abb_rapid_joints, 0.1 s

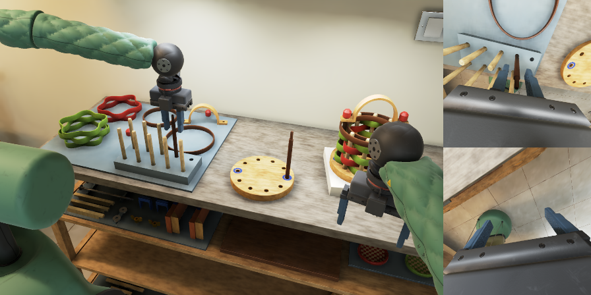R joints 116 83 -87 123 -71 112 -136, 524 -486 138, 0 0 -100, 0 -100 0, 110. L joints 141 36 -122 115 127 -78 76, 628 111 148, 0 0 -100, 22 -98 0, 34. Torso joints 354. Camera -93 -517 718, 70 44 -57, 53 -85 -1
T_ROB_R: MoveAbsJ [116.3,82.9,-87.1,122.7,-70.9,112.1,-136.3], vmax, fine, tool0;
T_ROB_R: g_MoveTo 110.0;
T_ROB_L: MoveAbsJ [141.1,36.5,-121.9,115.3,126.8,-77.6,75.7], vmax, fine, tool0;
T_ROB_L: g_MoveTo 33.9;
Set_torso [353.7];

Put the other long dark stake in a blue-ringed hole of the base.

T_ROB_L: MoveAbsJ [141.0,36.5,-121.9,115.2,126.8,-77.7,75.7], vmax, fine, tool0;
T_ROB_L: g_MoveTo 0.0;
